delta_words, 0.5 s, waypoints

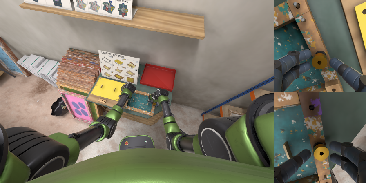R 161 930 363, 18 98 -7, 92 -19 -35, 31, tips 0 -24 146, 12 24 147, -12 23 146. L -98 930 440, 4 100 -6, -72 7 69, 30, tips 0 24 146, 12 -23 146, -12 -23 146. Base. Head -5 62. Camera 987, 0 88 47, 100 0 0

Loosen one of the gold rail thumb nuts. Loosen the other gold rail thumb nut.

R down 3 away 1 cw 8 open 1t500500500i500500500m500499500 L down 2 cw 8 open 1t500500500i500501500m500500500 B500500500
